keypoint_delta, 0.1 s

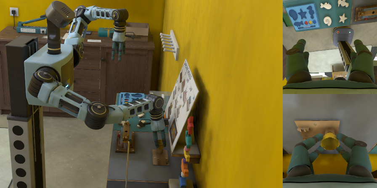R 153 945 1601, 21 98 0, -2 0 100, 31, tips 18 -24 131, 19 24 131, -19 25 132, -19 -24 131. L -85 640 1997, 0 100 0, -12 0 -99, 112, tips 19 66 131, 19 -66 131, -19 -66 131, -19 66 131. Base. Camera 1011, 3 40 92, 100 -6 0

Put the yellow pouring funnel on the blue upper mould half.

R500497500500500518501500482t500512496i500481493m500481493r500518493 L500500500 B500500500
